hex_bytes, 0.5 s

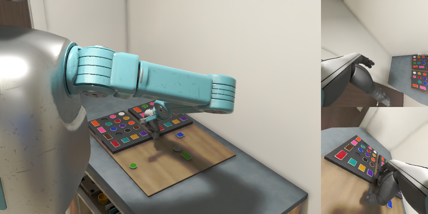R -11 774 1106, 1 100 4, -36 -3 93, 18, tips 17 24 106, 17 70 107, 6 43 73. L -315 231 1178, 0 100 0, -10 0 -99, 96, tips 15 12 123, 21 -106 124, 4 -106 125. Base. Camera 830, 1 51 86, 100 -3 0

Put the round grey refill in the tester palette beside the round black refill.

4F15A18B284F822C85CFE8008008008008008008007FF80E800800800800800800000800800800800800800800800800800800800
